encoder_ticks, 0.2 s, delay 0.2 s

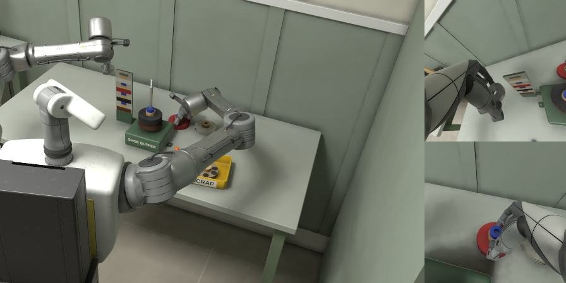R joints 73 55 -80 66 -105 34 -114, 818 -242 764, 16 43 -89, 93 -36 0, 20, tips 16 25 122, 17 74 123, 7 49 68, -11 47 60. L joints 94 38 -64 99 63 -99 87, 704 28 1028, 0 0 -100, -98 -20 0, 26, tips 15 -20 122, 17 -77 124, 7 -49 68, -11 -47 60. Torso joints 559. Base. Camera -850 -347 1929, 80 -2 -60, 5 -99 10
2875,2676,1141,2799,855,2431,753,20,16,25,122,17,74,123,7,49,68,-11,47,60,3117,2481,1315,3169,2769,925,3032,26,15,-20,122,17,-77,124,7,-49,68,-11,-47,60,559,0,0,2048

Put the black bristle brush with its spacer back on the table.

2912,2730,1161,2868,902,2478,711,28,15,20,122,17,82,123,7,47,78,-11,44,70,3117,2481,1315,3169,2769,924,3032,12,18,-31,120,19,-66,120,7,-49,68,-11,-47,60,559,0,0,2048
